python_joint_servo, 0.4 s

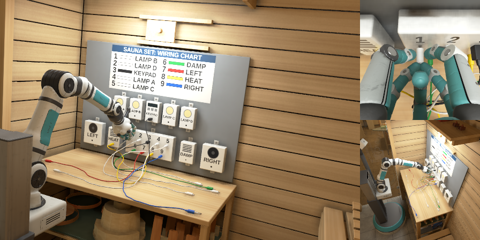R joints 0 18 96 1 21 142, 771 -3 154, 71 0 -70, -56 -59 -58, 19, tips 0 -24 147, 24 -8 147, 3 7 145, 13 -17 93, -7 -1 145. Torso joints 588. Base. Camera -893 -927 609, 92 35 -17, 37 -92 11
arm.servo_j([0.009, 0.313, 1.674, 0.024, 0.358, 2.481])
arm.gripper.move(0.019)
arm.move_thumb(0.000, -0.024, 0.147)
arm.move_index(0.024, -0.008, 0.147)
arm.move_middle(0.003, 0.007, 0.145)
arm.move_ring(0.013, -0.017, 0.093)
arm.move_little(-0.007, -0.001, 0.145)
torso.move(0.588)
base.move(0.000, 0.000, 0.000)

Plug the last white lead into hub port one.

arm.servo_j([0.009, 0.290, 1.796, 0.103, 0.083, 2.401])
arm.gripper.move(0.017)
arm.move_thumb(0.000, -0.025, 0.147)
arm.move_middle(-0.003, -0.003, 0.138)
arm.move_ring(0.013, -0.017, 0.094)
arm.move_little(0.004, 0.002, 0.138)
